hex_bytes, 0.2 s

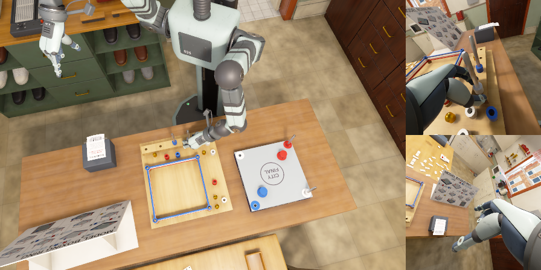R -390 603 497, 0 100 0, -38 0 -92, 61, tips 13 -11 103, 13 89 104, 5 36 63, -8 34 55. L -71 1086 457, -36 85 40, 75 0 66, 35, tips 13 -16 104, 20 -63 106, 5 -63 105, -8 -34 55. Base. Camera 1137, -1 92 40, 100 1 0

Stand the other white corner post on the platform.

8008008008008008003DE8008008008008008008008008008008008007FF7EB80C800800800B3B7FA7A180180085D800801856801800800800800800800
